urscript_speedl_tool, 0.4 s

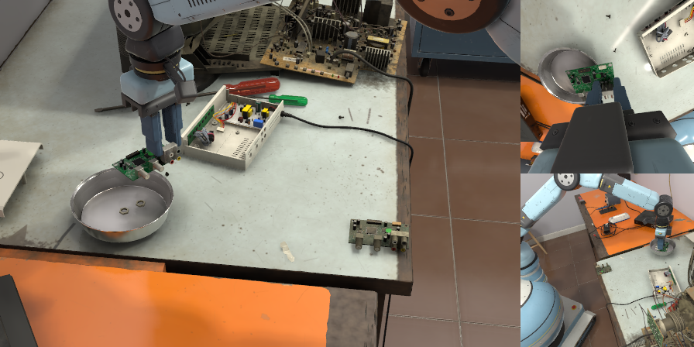R -144 686 952, 0 100 0, 73 0 68, 24. Camera 1547, 0 62 79, 100 0 0

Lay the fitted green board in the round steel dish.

speedl(in_tool([-0.019, -0.118, 0.048, 0.00, 0.01, 0.35]), a=5)
rq_move(255)
